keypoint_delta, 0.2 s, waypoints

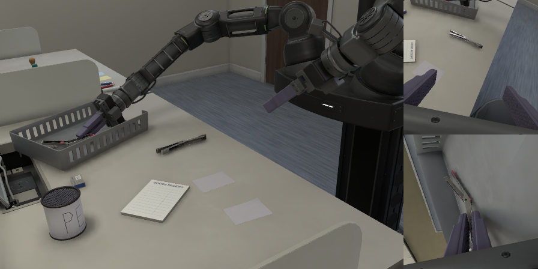R -394 488 1120, -59 40 -70, 26 92 30, 7. L 177 301 863, -52 65 56, 69 -7 72, 110. Camera 517, -2 41 91, 100 5 0

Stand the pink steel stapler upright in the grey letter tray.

R501501500497490496503510503 L500500500500500500500499500
